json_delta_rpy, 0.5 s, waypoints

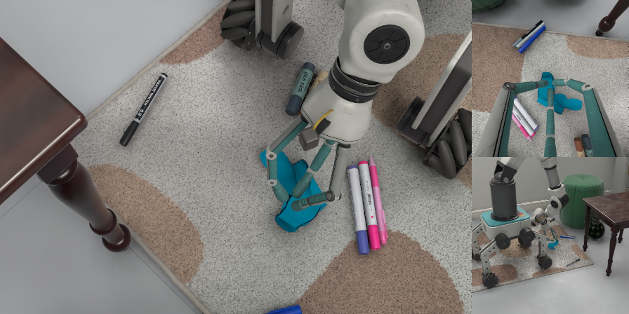R 415 43 76, 48 0 -88, -45 -86 -24, 11, tips 0 -12 199, 10 5 200, -11 7 199. Base. Camera 662 149 916, -27 -23 -93, -60 80 -2

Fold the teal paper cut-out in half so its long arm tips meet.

{"arm": {"position": {"x": -3.8, "y": 1.5, "z": 0.8}, "rotation": {"roll": -0.3, "pitch": 1.2, "yaw": 0.0}, "thumb": {"thumb_x": 0.0, "thumb_y": 0.0, "thumb_z": 0.4}, "index": {"index_x": 0.2, "index_y": 0.2, "index_z": 0.1}, "middle": {"middle_x": 0.5, "middle_y": -0.1, "middle_z": -0.2}}, "base": {"forward": -0.2, "left": 0.0, "turn_left": 0.0}}
